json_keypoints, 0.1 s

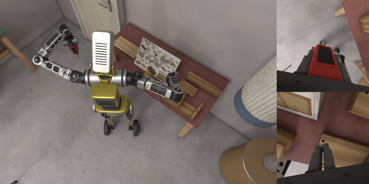R 164 -493 75, 1 0 -100, -10 -99 0, 6. L 337 308 393, -1 -1 -100, 24 -97 0, 42. Base. Camera -607 -276 1580, 43 3 -90, 4 -100 -2
{"right": {"points": [163.6, -493.6, 195.1, 165.6, -480.2, 75.1, 163.0, -506.2, 75.0]}, "left": {"points": [337.9, 308.9, 512.7, 344.3, 278.2, 392.8, 329.7, 338.2, 392.5]}, "base": [0.0, 0.0, 0.000]}

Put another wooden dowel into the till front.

{"right": {"points": [164.0, -494.0, 185.4, 165.6, -484.2, 65.4, 163.5, -504.1, 65.5]}, "left": {"points": [337.5, 308.9, 513.7, 342.8, 283.0, 393.8, 330.5, 333.4, 393.6]}, "base": [-0.1, 0.0, 0.000]}
